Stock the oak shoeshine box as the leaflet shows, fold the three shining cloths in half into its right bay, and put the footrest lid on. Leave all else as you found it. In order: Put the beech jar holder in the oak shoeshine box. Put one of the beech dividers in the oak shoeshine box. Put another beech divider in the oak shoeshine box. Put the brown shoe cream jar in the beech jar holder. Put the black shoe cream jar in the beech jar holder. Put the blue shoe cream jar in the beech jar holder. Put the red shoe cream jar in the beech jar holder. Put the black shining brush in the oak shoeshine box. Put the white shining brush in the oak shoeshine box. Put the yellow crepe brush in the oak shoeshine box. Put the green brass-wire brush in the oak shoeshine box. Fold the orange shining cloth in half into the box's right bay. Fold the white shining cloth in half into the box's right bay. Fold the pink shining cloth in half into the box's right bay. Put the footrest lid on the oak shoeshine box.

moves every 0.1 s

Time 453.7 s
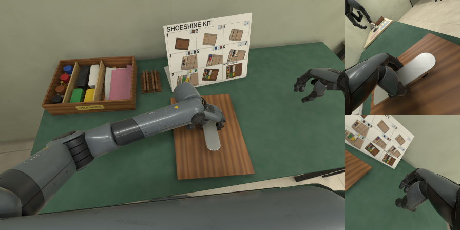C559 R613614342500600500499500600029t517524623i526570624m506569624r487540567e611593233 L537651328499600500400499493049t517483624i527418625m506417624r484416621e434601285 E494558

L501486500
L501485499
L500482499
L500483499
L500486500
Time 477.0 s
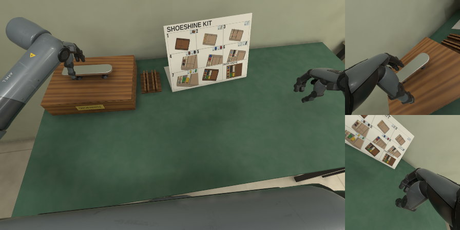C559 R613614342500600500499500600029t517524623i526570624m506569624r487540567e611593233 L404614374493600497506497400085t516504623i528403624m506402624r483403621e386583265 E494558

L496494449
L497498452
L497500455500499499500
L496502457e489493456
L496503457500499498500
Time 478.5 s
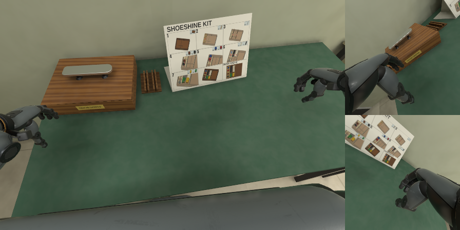C559 R613614342500600500499500600029t517524623i526570624m506569624r487540567e611593233 L397621310500600499512499401085t516504623i528403624m506402624r483403621e387581197 E494558

hold
hold
hold
hold
L499502500
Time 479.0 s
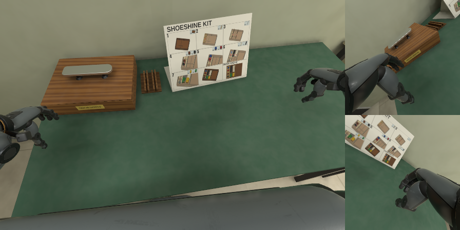C559 R613614342500600500499500600029t517524623i526570624m506569624r487540567e611593233 L397621310500600499511499401085t516504623i528403624m506402624r483403621e387581197 E494558

L499502501
hold
hold
hold
hold
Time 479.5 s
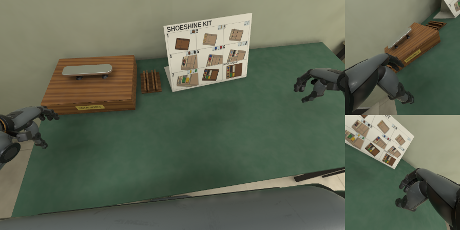C559 R613614342500600500499500600029t517524623i526570624m506569624r487540567e611593233 L397622310500600499511499401085t516504623i528403624m506402624r483403621e387581197 E494558

hold
hold
hold
hold
hold
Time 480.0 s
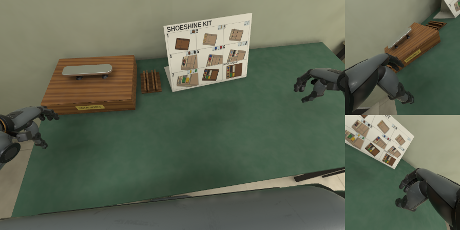C559 R613614342500600500499500600029t517524623i526570624m506569624r487540567e611593233 L397622310500600499511499401085t516504623i528403624m506402624r483403621e387581197 E494558

done
